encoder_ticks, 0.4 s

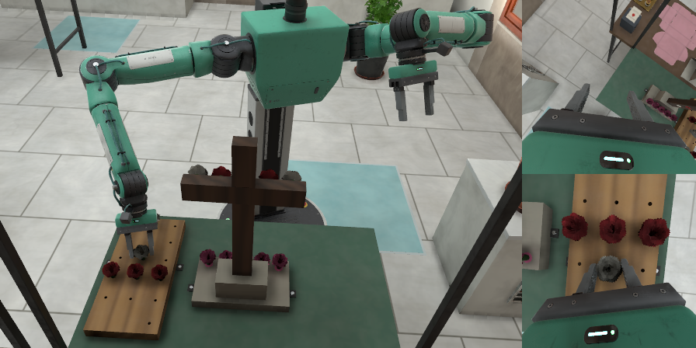R joints 62 89 -90 99 74 -39 23, 512 -617 864, 43 -3 -90, -9 -100 -1, 45. L joints 116 29 -87 97 -94 94 72, 632 99 1303, 50 5 -87, 9 -100 0, 72. Torso joints 677. Base. Camera 1352 -564 1845, -72 26 -65, 31 95 4
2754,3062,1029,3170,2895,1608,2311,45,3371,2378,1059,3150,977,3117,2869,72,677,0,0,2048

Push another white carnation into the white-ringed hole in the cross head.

2759,3067,1035,3176,2899,1596,2307,26,3371,2378,1059,3151,977,3117,2869,72,677,0,0,2048
